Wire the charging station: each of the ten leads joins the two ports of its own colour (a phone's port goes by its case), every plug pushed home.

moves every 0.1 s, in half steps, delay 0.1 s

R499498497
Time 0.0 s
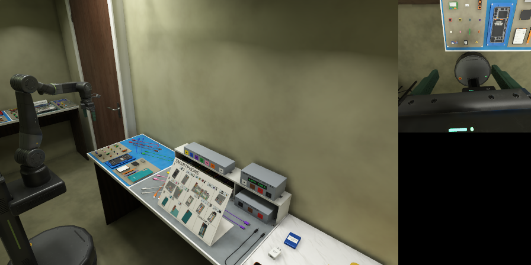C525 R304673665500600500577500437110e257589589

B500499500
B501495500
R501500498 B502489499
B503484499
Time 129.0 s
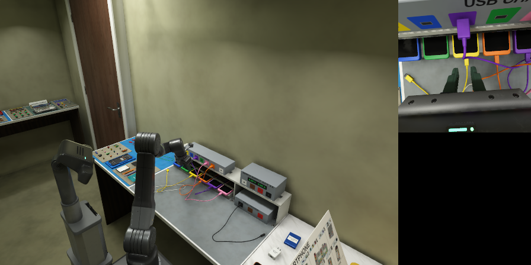C525 R485724591525592529574501433024e444631493

R469410522497482501500
R447456538497470503500
R427504554494458504500
R426546558492456503500
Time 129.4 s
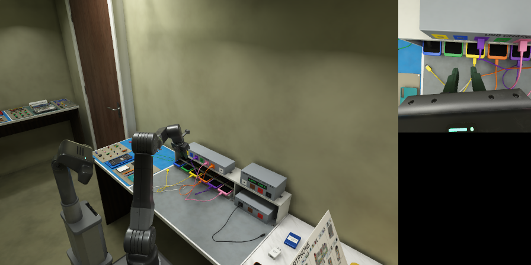C525 R478709596520593530583500445024e443631493

R433572552494460504500
R437584547495462502500
R440584544495464502500
R444576539495466502500
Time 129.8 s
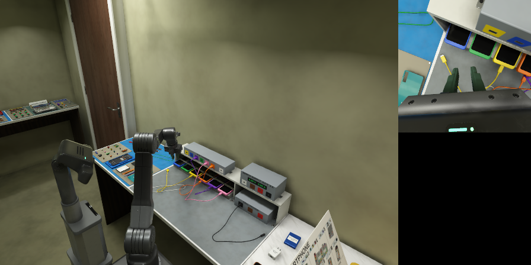C525 R462723609509595529596499473024e440638506

R450566535497470501500
R460552529497476501500
R467542521497482501500
R477530514497486501500
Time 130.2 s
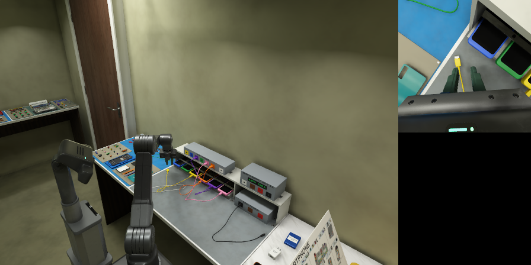C525 R451739617501596527600500496024e437646517

R485520509500490500500
R492506503
R496500498
R501498498500500500500
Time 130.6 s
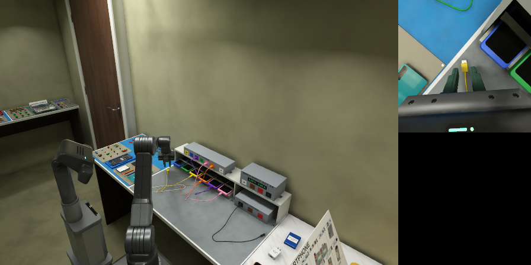C525 R447744620499597526600500504024e436649521

R501498498
R501500498
R501510498
R501524498
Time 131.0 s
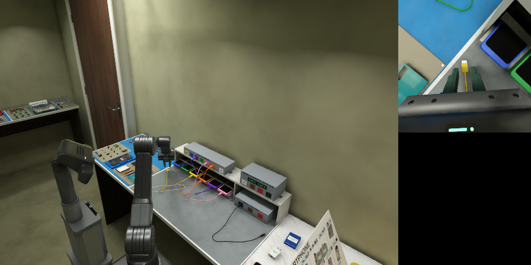C525 R447744620499597526600500504024e435650521

R501532498
R499532497
R499526497
R500518496
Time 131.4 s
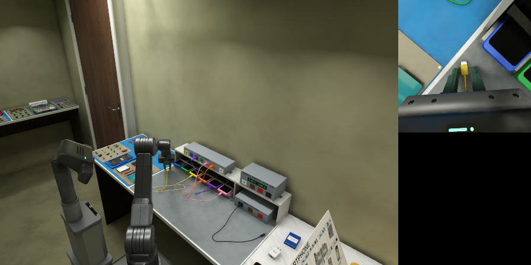C525 R447751620499597526600500504024e435652523

R501506498
R501500498
hold
R501498498500500500476
hold
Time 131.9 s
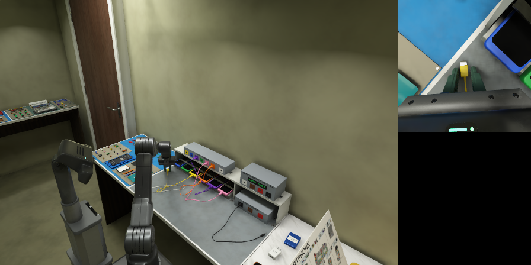C525 R447754620499597526600500504024e435653524

hold
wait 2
R499496497
hold
hold
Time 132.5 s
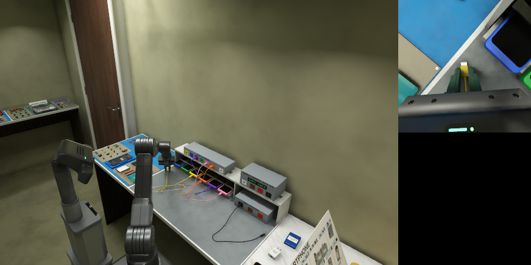C525 R447754620499597526600500504015e435653524

hold
R501480498
R504458495500504500500
R516436487502516501500
R532424481502532501500
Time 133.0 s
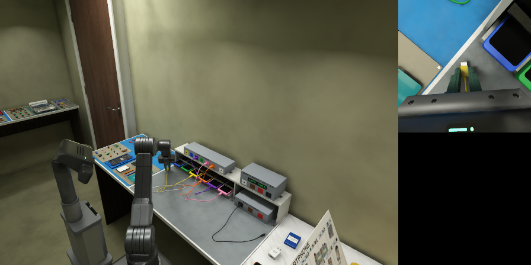C525 R448749620499597526600500503015e436651523

R546416474504546500500
R554416469505554498500
R555416467505556498500
R554420469505554498500
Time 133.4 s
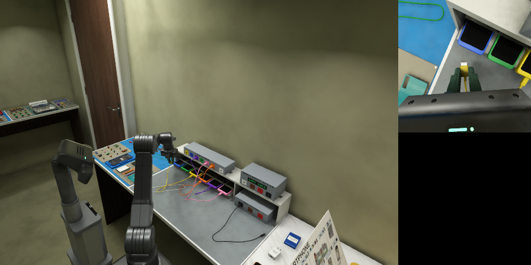C525 R457732615508596527596500471015e438643513

R553428472503550497500
R550438480503544497500
R548462501503530497500
R545486517501518498500
